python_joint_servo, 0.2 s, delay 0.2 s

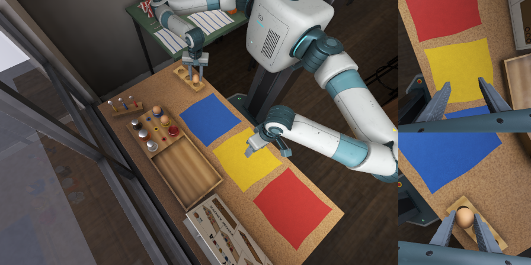R joints 75 39 -80 137 82 -99 44, 412 -147 82, 0 -1 -100, 80 -60 1, 43. L joints 92 74 -83 130 -84 95 -33, 436 379 166, 0 -1 -100, 100 1 0, 66. Torso joints 666. Base. Camera 767 482 892, -22 -37 -91, -86 52 -1
right.servo_j([1.317, 0.674, -1.404, 2.388, 1.434, -1.725, 0.761])
right.gripper.move(0.043)
left.servo_j([1.598, 1.288, -1.457, 2.270, -1.474, 1.665, -0.576])
left.gripper.move(0.066)
torso.move(0.666)
base.move(0.000, 0.000, 0.000)

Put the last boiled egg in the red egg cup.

right.servo_j([1.372, 0.538, -1.385, 2.170, 1.471, -1.741, 0.681])
right.gripper.move(0.041)
